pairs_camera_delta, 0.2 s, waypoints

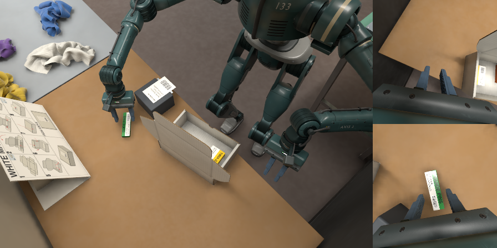R -244 -23 1125, 7 69 72, -100 6 4, 54. L 267 156 884, -23 76 60, -79 -51 35, 26. Base. Camera 1001, -7 -48 -88

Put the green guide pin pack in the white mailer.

R: position x=+2 y=+13 z=+15 rotation rx=-0.1 ry=+0.0 rz=+0.0 | L: position x=+0 y=+0 z=+0 | base forward=+0 left=+0 turn_left=+0.0
